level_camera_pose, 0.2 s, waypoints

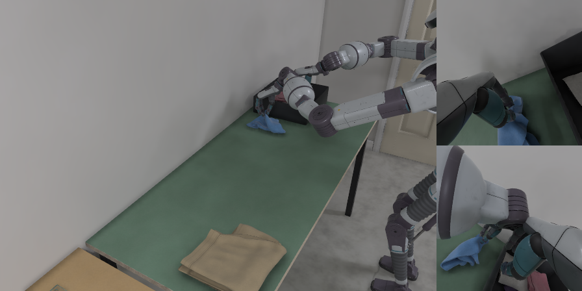R 417 871 2004, -27 96 10, -87 -29 41, 35, tips 22 30 153, 29 85 154, 6 86 155. L 244 997 1982, -3 99 -11, 99 2 -16, 1, tips 21 -44 154, 30 -64 155, 6 -65 155. Base. Camera 1905, -1 52 85, 100 2 0
R604718751473596510413471541035t500500500i500500500m500500500 L561749745497599489599502484001t500500500i500500500m500500500 B500500500

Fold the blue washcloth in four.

R604720751478597510412476541036i501500500m496504501 L562749747496600501597504474000t505461482i498526487m501513493
